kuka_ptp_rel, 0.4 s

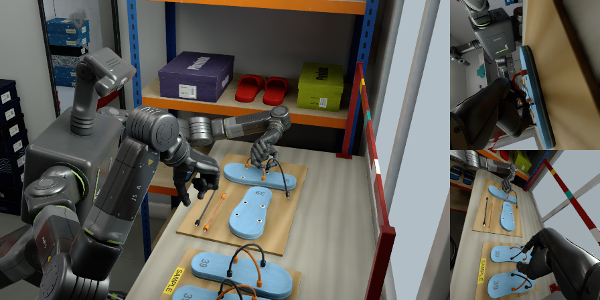R joints 108 61 -37 104 108 -106 5, 428 -280 255, 0 1 -100, 67 74 0, 11, tips 15 29 124, 15 65 125, 6 44 74, -10 40 66, -21 39 60. L joints 83 33 -36 45 120 -115 -151, 604 229 50, 30 -81 -50, 92 39 -7, 1, tips 18 -34 106, 19 -56 108, 6 -45 63, -10 -42 56, -22 -42 51. Torso joints 135. Base. Camera 537 -1055 766, -5 89 -45, 100 8 3

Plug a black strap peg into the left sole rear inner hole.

R: GRIP(10.7)
L: PTP_REL {A1 -0.35, A2 -0.11, A3 -0.02, A4 -0.23, A5 -0.28, A6 0.09, A7 -0.56}
L: GRIP(0.4)
